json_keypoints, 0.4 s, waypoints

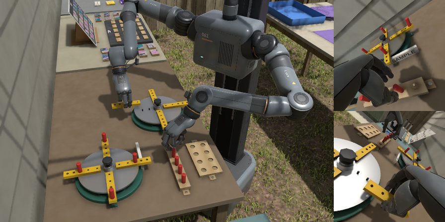R 493 -231 80, 0 0 -100, 59 81 0, 21, tips 17 26 123, 25 63 125, 6 63 124, -13 42 57. L 577 114 85, 0 0 -100, -94 34 0, 34, tips 16 -22 124, 26 -72 125, 6 -72 125, -13 -40 66. Base. Camera 1271 654 871, -62 -52 -58, -64 77 0
{"right": {"points": [492.9, -230.8, 200.2, 480.5, -247.5, 80.3, 504.6, -214.8, 80.1], "thumb": [16.9, 25.9, 123.2], "index": [24.9, 62.9, 124.8], "middle": [5.6, 63.3, 124.2], "ring": [-13.5, 42.3, 56.9]}, "left": {"points": [577.5, 113.5, 204.9, 551.8, 123.0, 85.0, 602.4, 104.6, 84.8], "thumb": [16.4, -21.6, 124.0], "index": [25.8, -71.7, 125.1], "middle": [5.6, -72.0, 124.7], "ring": [-13.1, -39.9, 66.5]}, "base": [0.0, 0.0, 0.000]}

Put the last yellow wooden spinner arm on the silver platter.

{"right": {"points": [472.0, -181.7, 200.0, 465.2, -191.9, 80.0, 480.3, -171.1, 80.1], "thumb": [18.9, 44.9, 118.2], "index": [23.9, 52.7, 121.4], "middle": [5.6, 55.2, 121.2], "ring": [-13.3, 41.5, 57.4]}, "left": {"points": [577.1, 113.6, 204.7, 551.3, 123.2, 84.9, 601.9, 104.1, 84.6], "thumb": [16.4, -22.3, 123.8], "index": [25.7, -71.7, 125.1], "middle": [5.6, -72.5, 124.6], "ring": [-13.2, -39.9, 66.4]}}
